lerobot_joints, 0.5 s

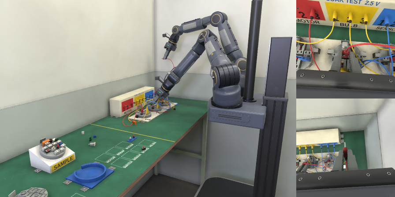R joints -28 31 -41 74 5 52 -11, 620 -271 349, 45 0 -89, 0 -100 0, 9. L joints -59 75 -49 102 -43 -9 86, 565 13 70, 64 0 -77, 0 -100 0, 18. Torso joints 536. Base. Camera -167 1399 483, 48 -84 -24, -87 -49 -1
{"right_j1.pos": -27.6, "right_j2.pos": 30.7, "right_j3.pos": -40.8, "right_j4.pos": 73.6, "right_j5.pos": 4.6, "right_j6.pos": 52.4, "right_j7.pos": -10.7, "right_grip.pos": 8, "left_j1.pos": -59.2, "left_j2.pos": 75.5, "left_j3.pos": -49.3, "left_j4.pos": 101.5, "left_j5.pos": -42.8, "left_j6.pos": -9.1, "left_j7.pos": 86.2, "left_grip.pos": 16, "t1.pos": 536.4, "forward.pos": 0.0, "left.pos": 0.0, "turn_left.pos": 0.0}

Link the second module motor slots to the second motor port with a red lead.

{"right_j1.pos": -27.8, "right_j2.pos": 30.6, "right_j3.pos": -40.9, "right_j4.pos": 73.6, "right_j5.pos": 4.5, "right_j6.pos": 52.5, "right_j7.pos": -10.6, "right_grip.pos": 0, "left_j1.pos": -59.2, "left_j2.pos": 75.4, "left_j3.pos": -49.4, "left_j4.pos": 101.7, "left_j5.pos": -42.8, "left_j6.pos": -9.2, "left_j7.pos": 86.1, "left_grip.pos": 0, "t1.pos": 536.4, "forward.pos": 0.0, "left.pos": 0.0, "turn_left.pos": 0.0}
